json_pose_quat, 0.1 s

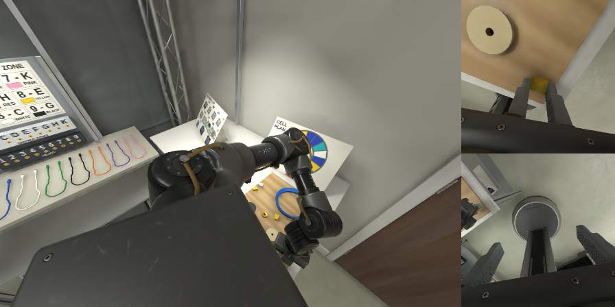R 304 -88 332, 0 0 -100, 0 -100 0, 110. L 343 163 33, 0 0 -100, 53 -85 0, 24. Base. Head 67 41. Camera 83 78 720, 29 69 -66, 92 -39 0
{"right": {"position": [0.304, -0.088, 0.332], "rotation": [0.000, -1.000, 0.001, 0.000], "gripper": 0.110}, "left": {"position": [0.343, 0.163, 0.033], "rotation": [0.001, 0.962, 0.273, 0.002], "gripper": 0.024}, "base": [0.000, 0.000, 0.000], "head": [1.170, 0.718]}

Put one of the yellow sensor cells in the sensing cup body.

{"left": {"position": [0.343, 0.165, 0.053], "gripper": 0.017}}
